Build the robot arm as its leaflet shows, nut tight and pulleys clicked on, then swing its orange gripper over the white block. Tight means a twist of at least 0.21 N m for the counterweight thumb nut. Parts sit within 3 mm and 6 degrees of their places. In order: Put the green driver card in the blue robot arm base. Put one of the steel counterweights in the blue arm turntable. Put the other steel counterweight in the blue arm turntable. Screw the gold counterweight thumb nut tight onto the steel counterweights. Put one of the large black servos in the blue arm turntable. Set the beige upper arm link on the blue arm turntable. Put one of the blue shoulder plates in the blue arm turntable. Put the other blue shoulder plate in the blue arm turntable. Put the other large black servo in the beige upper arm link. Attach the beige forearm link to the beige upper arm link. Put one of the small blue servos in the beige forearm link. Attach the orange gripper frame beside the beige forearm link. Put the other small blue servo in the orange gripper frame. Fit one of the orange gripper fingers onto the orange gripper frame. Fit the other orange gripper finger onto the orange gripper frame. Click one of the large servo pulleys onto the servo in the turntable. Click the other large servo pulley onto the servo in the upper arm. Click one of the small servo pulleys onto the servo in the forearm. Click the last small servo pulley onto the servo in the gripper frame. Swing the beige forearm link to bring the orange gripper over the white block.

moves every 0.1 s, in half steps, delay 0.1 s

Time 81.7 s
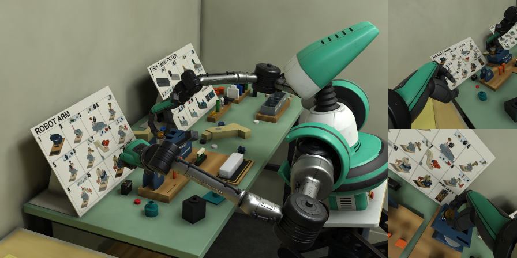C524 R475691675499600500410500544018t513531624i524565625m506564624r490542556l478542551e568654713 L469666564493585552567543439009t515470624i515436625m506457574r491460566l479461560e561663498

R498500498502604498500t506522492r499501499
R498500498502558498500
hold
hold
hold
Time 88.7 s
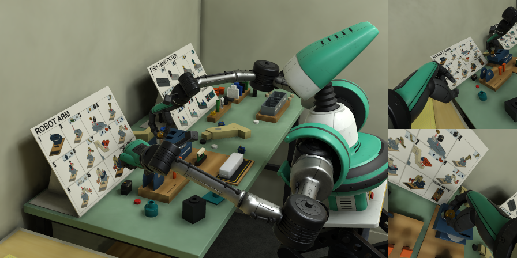C524 R475691675499600500421499561019t515531624i524564625m506565625r490542556l478541551e565651709 L469666564493585552567543439009t515470624i515436625m506457574r491460566l479461560e561663498

R502498500502562500500
R502500500502522500500
hold
hold
R502500500500506500500t501517495i499493498m500491497
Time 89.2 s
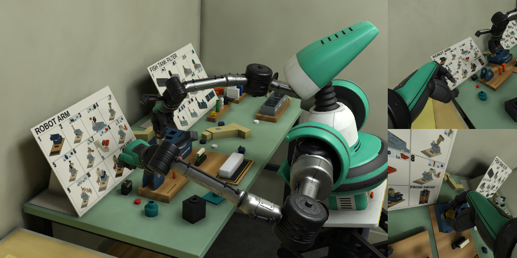C524 R475692675500600501459499591019t515530624i524564625m506565625r490542556l478541551e559650696 L469666564494585552567543439009t515470624i515436625m506457574r491460566l479461560e561662498

Rt500507498i500497499m500496498
R500500502498464500500t500499500i500501500m500501500
R502500502498414498500t500499500e541498582
R502500502498384500500t500499500i500501500m500501500
R504500501500376500500
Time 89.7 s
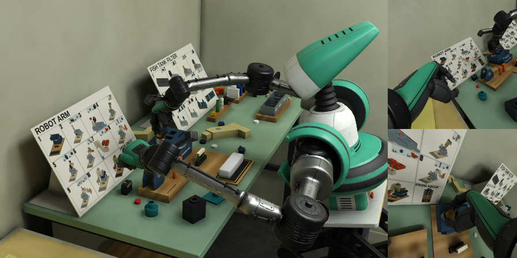C524 R474692675500600501439500579022t516528624i524565625m506566625r490542556l478541551e561650702 L469666564494585552567543439009t515470624i515436625m506457574r491460566l479461560e561663498

R502500500498374502500e552524578
R502498500498376502500
R500496500498380502500i499499500m500499500
R500496500498384502500
R498498500498386502500
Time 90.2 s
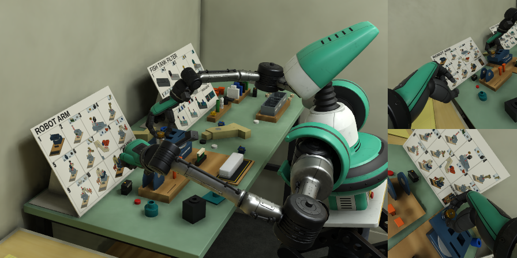C524 R475692676500600502401501488024t515528624i524567625m506567625r490542556l478541551e572656719 L469666564493585552567543439009t515470624i515436625m506457574r491460566l479461560e561663498

R500498500498388502500t500499500i500501500m500501500r500499502l500499502
R500498500498396502500t500500501r500498510l501498509
R500498500498408502500t500507498i500497499m500497499r500498509l501498507
R498498500498418500500t501516496i499492498m500492498r500500503l501500503
R498498500500432500500t502521493i499489497m499489496r500500497l501500498
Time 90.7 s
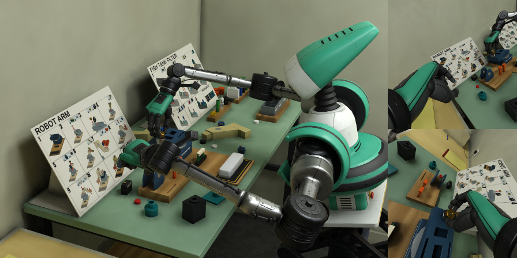C524 R475692676499600501449500414023t515529624i523568625m506567625r490540564l479539558e565662711 L469666564493585552567543439009t515470624i515436625m506457574r491460566l479461560e561663498

R500498498500454500500t501519494r500500497
R500498498502484500500i499490498r500500497l500500498
R500498500502520500500t500519493r500500497l500500498e517504537
R500498500502546500500t501520493m501492497l500500498
R502498500500556502500r500501497l500501498
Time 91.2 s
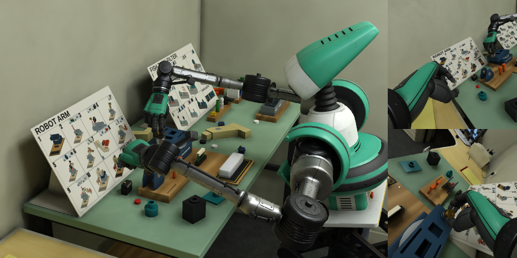C524 R475692676499600501475501403019t516530624i524565625m505564624r491541560l479540555e559659700 L469666564494585552567543439009t515470624i515436625m506457574r491460566l479461560e561663498

R502498498500562502500t500513496i499494498m501495499l500501498
R500498498500582500500r499501498l500501498
R500500498500600500500t501514496i498494498m500494498r499501498l500501498e551482559
R502500498500608500500t502517495i498493498m500493497
R502500498500608502500t503520494i498492498m499492497r500501499l500501499
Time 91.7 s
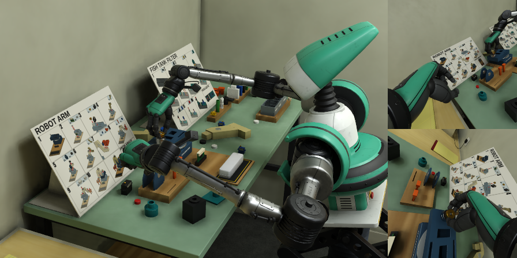C524 R475692676499600502422501437019t514530624i524565625m506564625r490542557l478541552e570660717 L469666564494585552567543439009t515470624i515436625m506457574r491460566l479461560e561663498

R500500498498610500500t503520493i498491497r500501499
R500500498500614500500
R498500500500618500500t504519493m500491496e466462453
R498498500502622500500
R498498500500624498500
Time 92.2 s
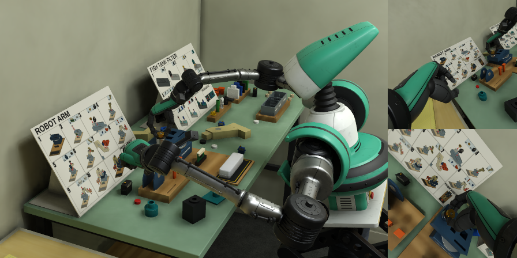C524 R475692675499600501404499527018t514531624i524565625m505565624r490543555l478542551e570652716 L469666564493585552567543439009t515470624i515436625m506457574r491460566l479461560e561663498

R498498500502626498500e438486393
R498498500502604498500t501510497i499495499m500496499
R500498500502566498500t500501500i500501500m500500501
R502498500500506498500t500499500m500501500
R502498502500442498500i500501500
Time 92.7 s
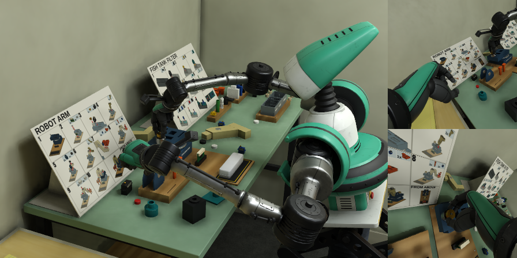C524 R474692675499600500461500592020t514530624i524565625m505565625r490543555l478542551e559649696 L469666564494585552567543439009t515470624i515436625m506457574r491460566l479461560e561663498

R502500502500396500500e548500593
R504500503500378500500
R504500503500376500500i500499500
R502500502498376500500e549528569
R500500500498380500500t500502500i500498500
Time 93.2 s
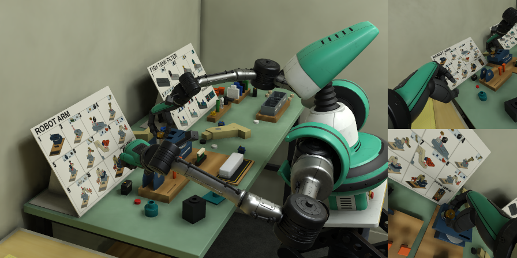C524 R475692675500600502407499538023t515528624i524567625m505566624r490543555l478542551e569651714 L469666564493585552567543439009t515470624i515436625m506457574r491460566l479461560e561663498

R500498500498386500500
R500498502498390500500
R499498504498392500500t499503499
R500498502498394500500m501501501r500498510l501497509
R500500500498404500500t500510498i499495499m501497500r500498509l501497507
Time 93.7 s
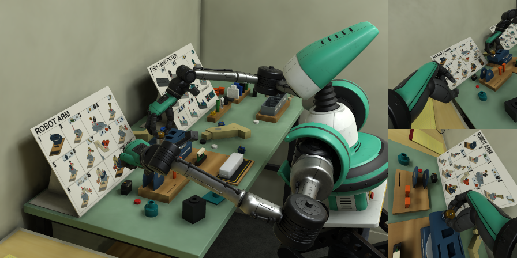C524 R475692676499600502417501444022t515529624i524566625m505566624r490543555l478542551e571659719 L469666564493585552567543439009t515470624i515436625m506457574r491460566l479461560e561663498

R500500500498414500500t501518495i498491498m501492498r500499504l501499503
R498500500498420500500t501522493i498489497m500491496r500500497l501501498
R498500500500438500500t501520493r500500497
R498500498500460500500t500521493i499488497m499490496r500500497l500500498
R500498500502496500500r500501497l500500498
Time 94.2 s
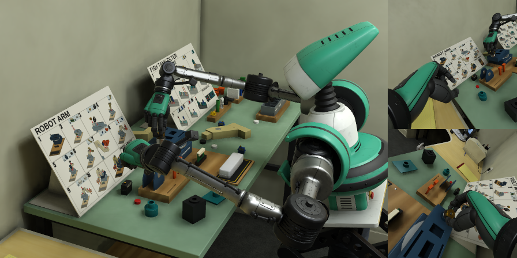C524 R475692676498600501474500403019t517531624i523565625m506565624r490541561l479540555e559660701 L469666564493585552567543439009t515470624i515436625m506457574r491460566l479461560e561663498

R500498500502530500500l500500498e525508552
R500500500500552500500
R500500500498558500500i498490497r500501498l500501498
R500500500500568500500
R500500500500588500500t502519494i498492497m500492497e551490568
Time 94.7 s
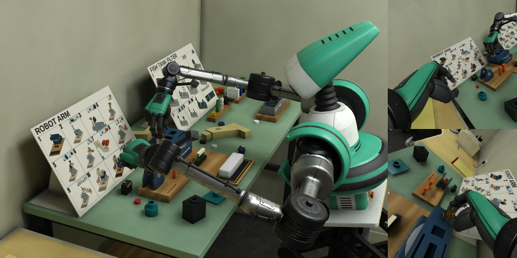C524 R475692676498600501454500411018t515531624i524563625m506565625r490542558l479540553e564661709 L469666564493585552567543439009t515470624i515436625m506457574r491460566l479461560e561662498

R500500500500604500500t502517495i498493498m500493498r499501499l500501499
R500500498500608500500t502519493i498492497m500492497
R500500498500608500500t502521492i498490496m500490496
R500502498500610500500
R500500500500616500500i499490497e480458469
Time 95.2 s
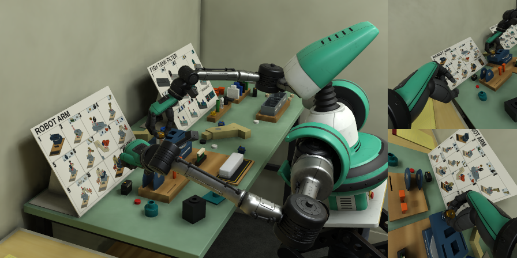C524 R475692675499600502403500475019t515531624i523564625m506566625r490543556l478542551e573655720 L469666564493585552567543439009t515470624i515436625m506457574r491460566l479461560e561663498

R498500500500620500500
R498500500500622500500
R498500500500624500500e446480410
R500500500502620500500
R500498500502586500500
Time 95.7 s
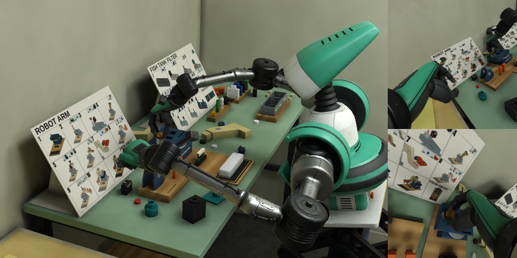C524 R475692675500600500428500569018t515531624i524564625m506566625r489543556l478542551e564648706 L469666564493585552567543439009t515470624i515436625m506457574r491460566l479461560e561663498

R502498500502540500500
Rt503519494i498491497m499491496
Rt503514496i498493498m499493497
Rt502517495i498492498m500492497
R502500500500502500500t501510498i499495499m500495499
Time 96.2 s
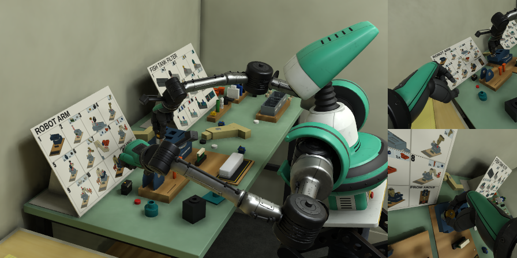C524 R474692675499600501459499591019t516531624i524564625m506565625r489543556l478542551e559648696 L469666564494585552567543439009t515470624i515436625m506457574r491460566l479461560e561662498

R500500500498510500500t500502500i500499500m500499500
R500500502498496500500t499500500i501500500m500501500
R500500502500448498500t500499500i500501500m500502500
R502500502500402500500t500499499e548496593
R504500503500380500500
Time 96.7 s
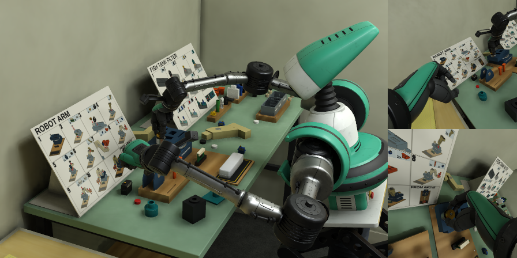C524 R474692675500600501451500587022t516529625i525565625m506567625r489543556l478542551e560648698 L469666564494585552567543439009t515470624i515436625m506457574r491460566l479461560e561662498

R504500503498376500500t499501499i500501499e560514593
R502500500498374500500m500499500
R500498500498376502500
R500498502498382502500t499501500
R500496502498388502500i500499500e505536511
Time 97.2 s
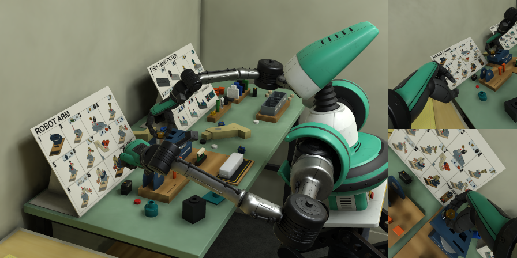C524 R475692675501600502400501502024t516528624i524567625m506567625r489543556l478542551e572653718 L469666564493585552567543439009t515470624i515436625m506457574r491460566l479461560e561663498

R500498500498392502500m500499499
R498496500498392502500t500499501i499501501m500499500r500498505l501498504
R498498500498400502500t500498501i499497501m500496501r501497510l501497509
R500498500498412502500i499501500
R500500500498422500500t500501500i500499500m500499500
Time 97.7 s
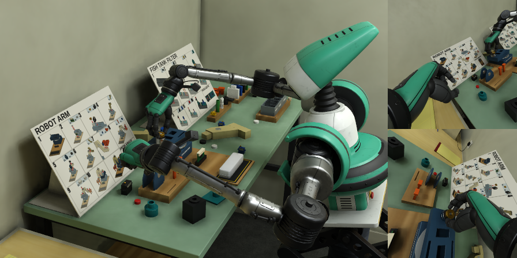C524 R474692676499600502438501421024t515527624i524567626m506566625r490541561l479540555e567660714 L469666564493585552567543439009t515470624i515436625m506457574r491460566l479461560e561663498

R500500500500436500500t501511498i500496499m500497498r500501500l500501500
R500498500500456500500t502519495i499491498m500492496r500500497l501500497
R502498500502484500500t502524492i499489497m500490496l501500497
R502498500502518500500t501522492m500490496r500500497l501500497
R502498500502544500500t501523492i499489497m500490496r500500497l500500497e538514578
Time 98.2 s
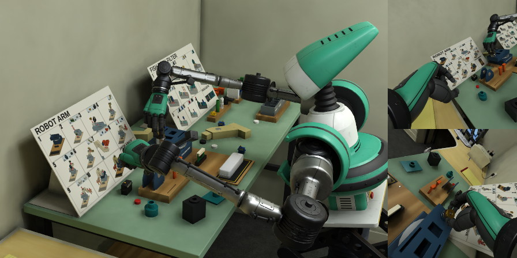C524 R474692676499600500480500402020t516529624i524565625m506564625r491540563l479539557e558658697 L469666564494585552567543439009t515470624i515436625m506457574r491460566l479461560e561663498

R502498500500554502500
R502498498500558502500r500500497l500500498
R500498498500576500500m499489495r500500497l500501498
R500498500500596500500t503522493i498491497m499489496l500501498e549482559
R500498500500608502500r499501498l500501498
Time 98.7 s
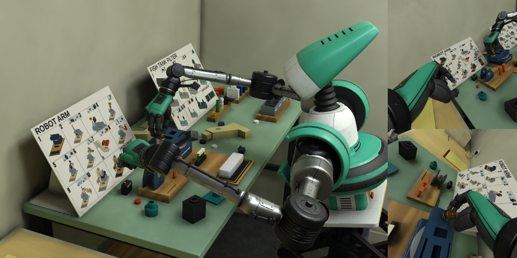C524 R474692676499600502438501422019t514530624i524563625m506564625r491540559l479539554e567661714 L469666564494585552567543439009t515470624i515436625m506457574r491460566l479461560e561663498

R500498498500608502500t504523492
R500500498498610500500i498490497l500501499
R500500498498612500500r500501499e487454478
R498500498500618500500l500501499
R498498498502622500500
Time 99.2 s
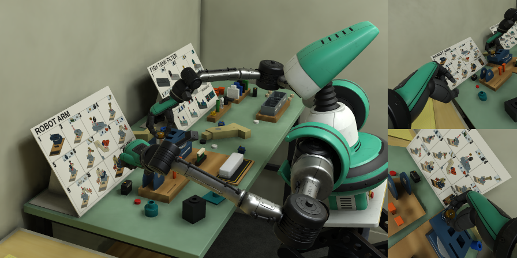C524 R475692675499600501400499503019t515530624i524564625m506564625r490541557l478541552e572652719 L469666564494585552567543439009t515470624i515436625m506457574r491460566l479461560e561662498

R498498500502624500500r500502499e443474414
R498498500500624498500
R500498500500610498500t502514496i499494498m500493497r500501500
R500498498502574498500t500503500i500499500m500499500r500499500
R500498500502520498500t500499500i500501500m500501500
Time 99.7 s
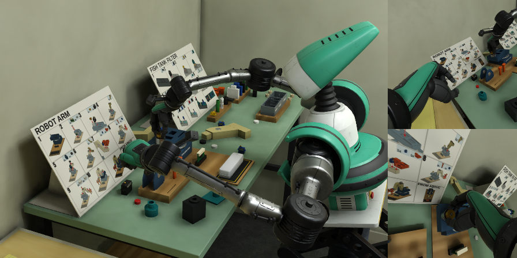C524 R474692675499600500450500587019t515530624i524563625m506564625r490543556l478542551e560647699 L469666564493585552567543439009t515470624i515436625m506457574r491460566l479461560e561663498

R502498500500454498500t501499500i500502500m500501500r500499500e521492541
R504500503498404498500t501498500i500503500m500502500
R506500503498380500500e559500603
R504500501498376500500
R502500500500376500500r500499502l500499501
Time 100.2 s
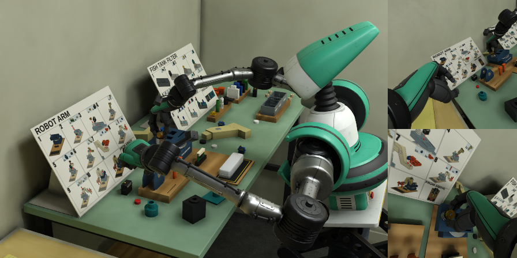C524 R474692675500600501420499560025t515527625i524567625m506567626r490542556l478542551e566647708 L469666564493585552567543439009t515470624i515436625m506457574r491460566l479461560e561663498

R502500500500378500500r500501504l501497503
R502500502498384500500r500499505l501498505
R499498504496390499500e505538511
R500500502496392499500m501500499r500500502l500500503
R498498502498392502500t500503499i500499500m501498499r500500505l500500504
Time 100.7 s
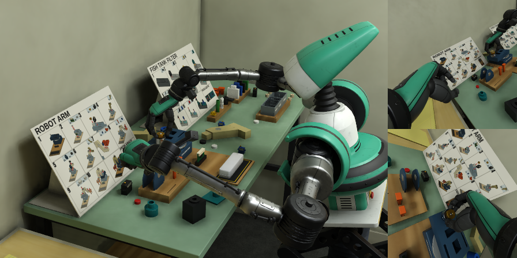C524 R475692676500600502407501464026t515526625i524567625m506568626r490541561l479539555e573655720 L469666564493585552567543439009t515470624i515436625m506457574r491460566l479461560e561663498

R500500500498400500500t500506500i500495500m500494500l500500504
R500500500498414500500m500495500
R500500500498422500500t500501500i500499500m500499500
R500500500500434500500t500509497i499496499m500497498r500500499l500500499
R500500500500454500500t501518494i498492497m500493496r500500497l501500497
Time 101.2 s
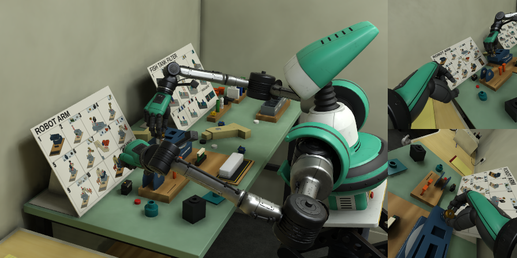C524 R474692676498600501461500408021t515529625i524566626m506565626r490541566l479539560e562660706 L469666564493585552567543439009t515470624i515436625m506457574r491460566l479461560e561662498

R502500500502484500500t502523491i498488496m500490495
R502498500502518500500t501522492r500500497l501501497
R502498500502544500500t501522492m500490496r500500497l501500497e538512578
R502498498500554500500i498489497
R502498498498558500500r499500497l500500498
